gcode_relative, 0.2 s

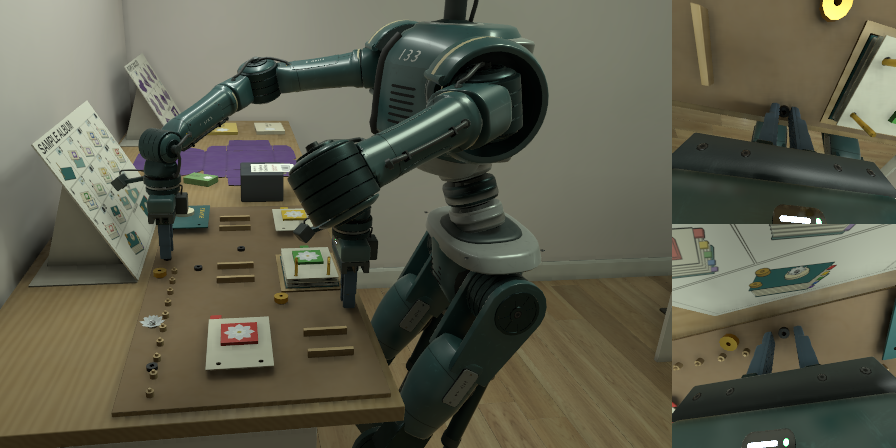R 545 -97 31, 1 1 -100, -3 -100 -1, 28. L 220 125 22, 0 -1 -100, -2 -100 1, 15. Base. Camera 414 1057 527, -17 -92 -36, -99 17 3

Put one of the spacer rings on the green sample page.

T2 G91 G1 X1.1 Y-0.9 Z9.9 A0.1 B0.1 C0.0 S11.4
